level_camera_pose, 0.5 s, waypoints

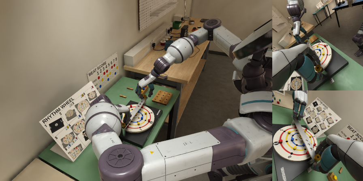R 39 788 1001, 1 100 3, -99 2 -13, 36, tips 21 30 154, 34 86 154, 9 87 154. L -106 786 735, -1 100 -1, -58 -1 -82, 36, tips 21 -29 153, 33 -86 155, 9 -86 154. Base. Camera 923, -2 60 80, 100 4 0
R510697500501600503401502487036t500500500i500500500m500500500 L473697434499600499442499418036t500500500i500500500m500500500 B500500500

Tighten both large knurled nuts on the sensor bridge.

R509697501501600501425501433036 L474697434499600501498501400037
